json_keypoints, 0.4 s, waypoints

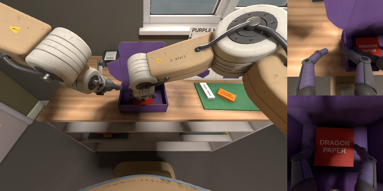R 469 4 31, 50 0 -87, 2 -100 1, 99, tips 0 -60 147, 0 56 147. L 450 154 117, 60 0 -80, 1 -100 0, 37, tips 0 27 146, 0 -27 147. Base. Head 0 50. Camera 111 1 473, 64 0 -77, 0 -100 0
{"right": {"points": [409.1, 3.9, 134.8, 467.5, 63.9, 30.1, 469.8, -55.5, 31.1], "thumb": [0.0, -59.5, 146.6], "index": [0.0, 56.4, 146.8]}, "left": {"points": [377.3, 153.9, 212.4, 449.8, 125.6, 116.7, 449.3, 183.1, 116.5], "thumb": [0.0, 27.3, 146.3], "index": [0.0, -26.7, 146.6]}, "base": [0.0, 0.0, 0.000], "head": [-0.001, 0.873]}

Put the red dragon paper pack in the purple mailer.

{"right": {"points": [407.9, 3.6, 123.1, 466.9, 56.2, 18.8, 468.9, -48.2, 19.5], "thumb": [0.0, -49.6, 147.6], "index": [0.0, 40.6, 147.5]}, "left": {"points": [377.2, 153.9, 212.2, 449.7, 125.7, 116.5, 449.2, 183.0, 116.4], "index": [0.0, -26.8, 146.5]}, "head": [-0.004, 0.872]}
